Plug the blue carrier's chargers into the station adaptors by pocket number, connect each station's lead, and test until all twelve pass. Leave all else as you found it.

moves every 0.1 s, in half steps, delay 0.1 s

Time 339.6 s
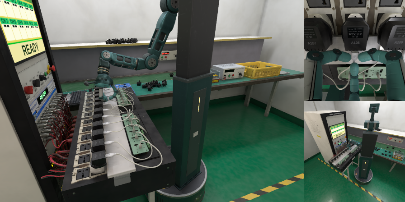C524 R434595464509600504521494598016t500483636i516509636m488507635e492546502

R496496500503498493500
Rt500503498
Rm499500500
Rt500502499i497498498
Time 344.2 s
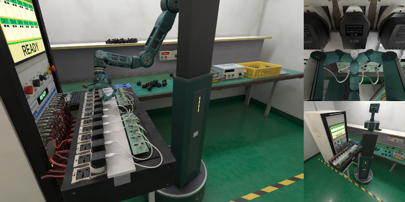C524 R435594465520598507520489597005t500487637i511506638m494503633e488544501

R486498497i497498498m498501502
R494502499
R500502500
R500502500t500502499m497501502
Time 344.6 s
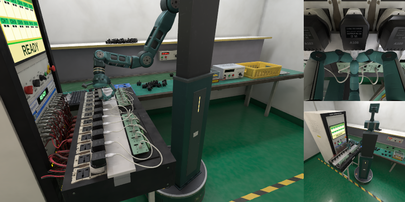C524 R434594465520598506521490597006t500487637i511507638m494504634e488544501

Ri497498498
hold
hold
R496500500
R493500500
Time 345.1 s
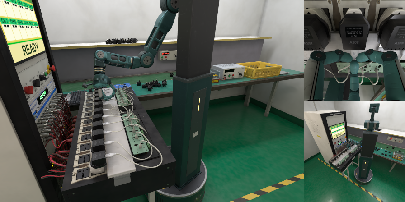C524 R434594465520598506521490597006t500487638i511507638m493504634e488544501

R490500499
R489500498
R486500497
R483500496
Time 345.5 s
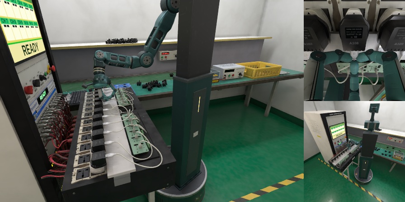C524 R434594465520598506521489597007t500487638i511507638m492504635e487544501

R486498497
R491498496
R494500499
R500502500
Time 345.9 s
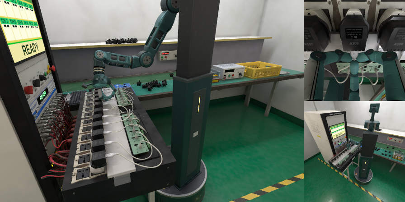C524 R434594465520598506521490597007t500487638i511507638m492505635e488544501

hold
R500500500
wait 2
R497500499
R494500499
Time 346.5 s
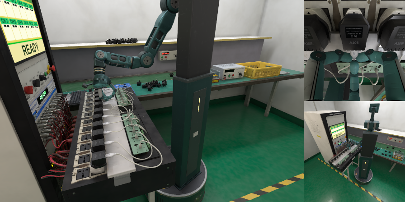C524 R434594465520598506521490597007t500487638i511507638m492504635e488544501

R492500498
R489498498
R486498497
R485498495
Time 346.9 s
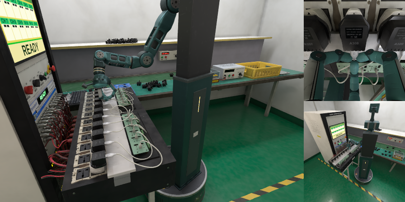C524 R434594465520598506521489597007t500487638i511507638m492505635e487544500

hold
hold
R483498496
R482496495
R482496495
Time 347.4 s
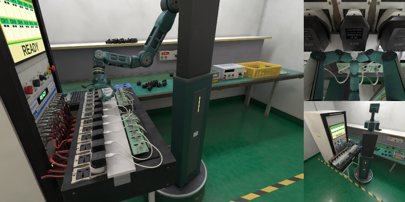C524 R434594465520598506521489597008t500487638i511507638m491505635e487543500

hold
hold
hold
R492500498
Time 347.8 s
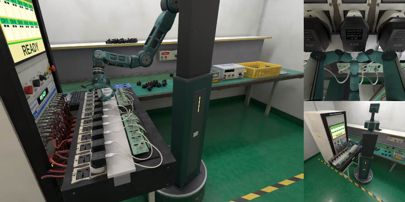C524 R434594465520598506521489597008t500487638i511507638m491505635e487543500

R496502500
R500502500
R504502502
R504502502
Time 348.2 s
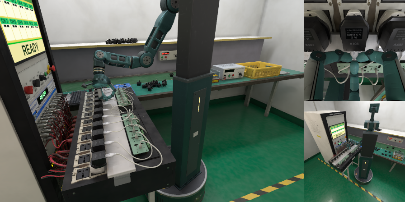C524 R434594465519598506521490597007t500487638i511507638m492505635e488544501

R503502501
hold
hold
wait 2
R501502502
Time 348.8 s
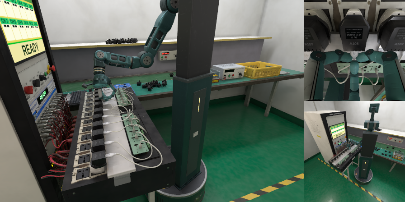C524 R434594465520598506521490597007t500487638i511507638m492504635e488544501

hold
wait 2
Rt500502498i498499498m498501501
Rt500498499i501501499m495503502
Rt500495499i504503499m492505502
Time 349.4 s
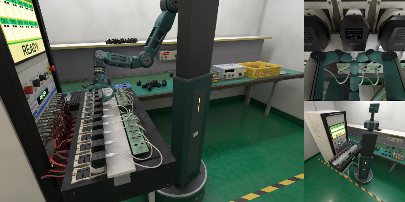C524 R434595465520598506521490597008t500486637i512507638m492505635e488544501

Rt500494499i505503499m491505502
Rt500495499i505503499m492505501
Rm495503501
Ri501501500m499501500
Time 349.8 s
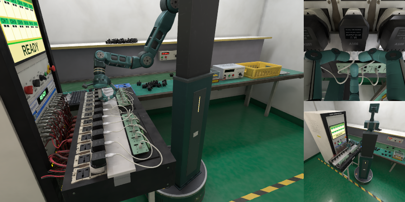C524 R434595465520598506521490597022t500480636i516509636m483510636e488544501

R500500500t500501500
Rt500500501
hold
R500498500
R501492502i501501500
R503484505
R506478510499500503500
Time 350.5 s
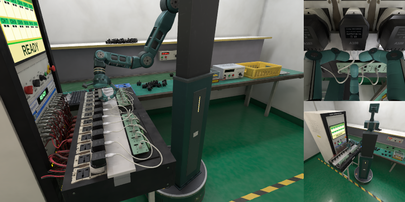C524 R434594465519598506521490597023t500480637i517510636m483510636e489544501

R508478523497500507500i499500500
R508482542496500512500
R510490560495500518500
R510496567494500520500
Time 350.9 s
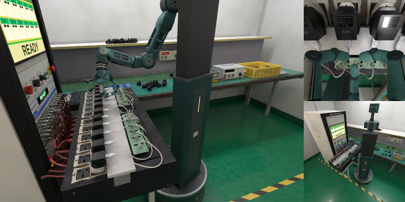C524 R436589472513599504521493597023t500480637i517510636m483510636e495548506

R509500558495500518500
R505500542497500514500
R502500522498500508500
R501500509
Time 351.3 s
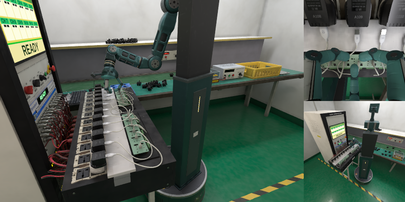C524 R437589483500600500522500598023t500480637i517510636m483510636e503551511

hold
hold
R496508498501500497500
R492518498498500494500
